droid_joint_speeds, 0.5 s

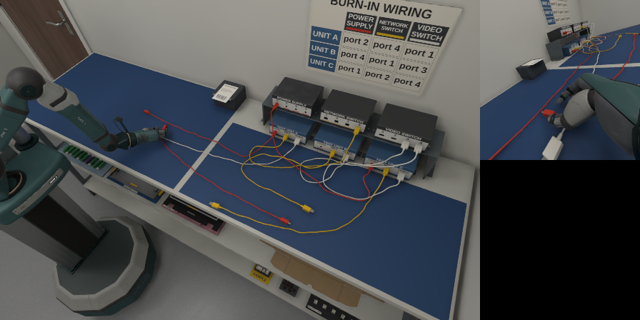R joints -63 46 123 -55 70, 298 538 887, -21 83 -51, 97 24 0, 16, tips 15 26 125, 15 69 125, 6 44 74. Torso joints 632. Base. Camera 1152 -54 1819, -37 50 -78, 87 49 -10

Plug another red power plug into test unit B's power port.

[-0.03, 0.12, -0.13, 0.01, 0.00, 0.84, 0.000, 0.000, 0.000, 0.000, 0.000, 0.000, 0.000, 0.000, 0.000, 0.000, 0.000, 0.000, 0.000]
